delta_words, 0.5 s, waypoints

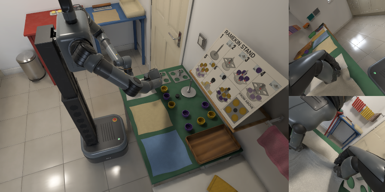R 11 1111 1065, 1 100 1, -31 -1 95, 0, tips 18 46 120, 25 58 124, 6 57 123, -13 54 121. L -137 1115 1015, -1 100 0, -29 0 96, 0, tips 18 -45 120, 25 -58 124, 6 -57 122, -13 -55 121. Base. Camera 1148, -1 77 64, 100 1 0

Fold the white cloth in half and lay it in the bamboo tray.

R right 5 up 46 away 1 tipaway 0t503519490i499482493m500494498r500499500 L right 5 up 44 away 1 tipaway 0t503481490i499517493m500504498r500500500 B500500500
